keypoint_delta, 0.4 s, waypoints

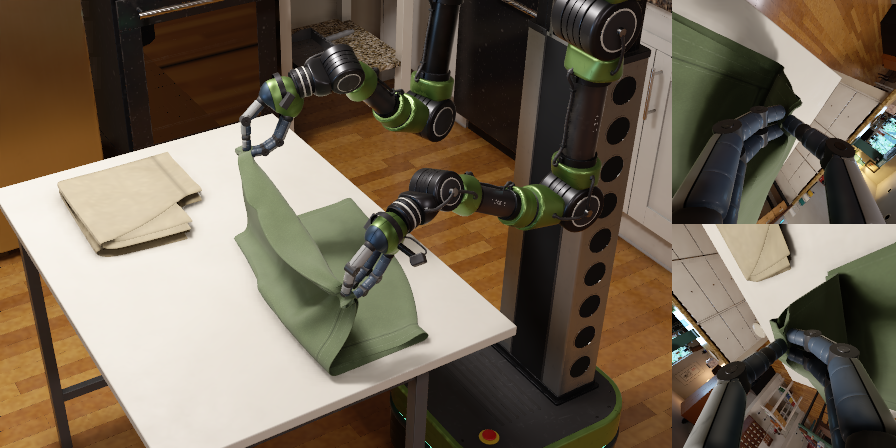R -172 1057 1845, -56 76 -33, 79 61 8, 0, tips 0 -4 146, 12 11 147, -12 10 146. L 20 1146 1499, -55 76 -34, -43 -61 -66, 0, tips 0 7 145, 12 -7 146, -12 -7 146. Base. Camera 1287, 0 56 83, 100 0 0

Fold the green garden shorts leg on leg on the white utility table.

R544541527485480491483483489t500529481i500476488m500477489 L528525517484481490482484489t500472482i500520489m500523488 B500500500
